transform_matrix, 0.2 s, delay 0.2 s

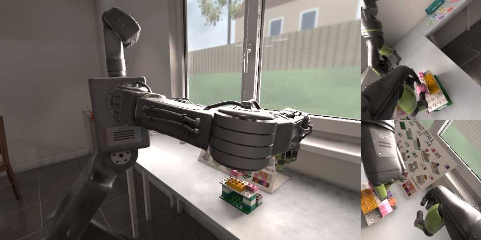R 500 -311 912, 0 0 -100, 72 70 0, 5, tips 18 32 106, 18 62 108, 6 43 74, -10 40 66, -21 39 60. L 402 -211 880, 0 0 -100, -29 96 0, 11, tips 17 -29 106, 18 -64 108, 6 -45 63, -10 -43 56, -22 -42 51. Base. Camera -19 -738 1234, 35 91 -22, 93 -37 -3
right matrix: -0.697 0.717 -0.002 0.500 0.717 0.697 0.000 -0.311 0.002 -0.001 -1.000 0.912; gripper: 0.005; thumb: 0.018 0.032 0.106; index: 0.018 0.062 0.108; middle: 0.006 0.043 0.074; ring: -0.010 0.040 0.066; little: -0.021 0.039 0.060
left matrix: -0.956 -0.295 -0.001 0.402 -0.295 0.956 0.004 -0.211 -0.001 0.004 -1.000 0.880; gripper: 0.011; thumb: 0.017 -0.029 0.106; index: 0.018 -0.064 0.108; middle: 0.006 -0.045 0.063; ring: -0.010 -0.043 0.056; little: -0.022 -0.042 0.051
base: 0.000 0.000 0.000

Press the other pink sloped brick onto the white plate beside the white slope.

right matrix: -0.697 0.717 -0.001 0.500 0.717 0.697 0.001 -0.311 0.002 -0.001 -1.000 0.912; gripper: 0.006; index: 0.018 0.062 0.107; middle: 0.006 0.044 0.074
left matrix: -0.958 -0.288 -0.001 0.403 -0.288 0.958 0.003 -0.211 0.000 0.003 -1.000 0.878; gripper: 0.000; thumb: 0.018 -0.036 0.104; index: 0.019 -0.057 0.105
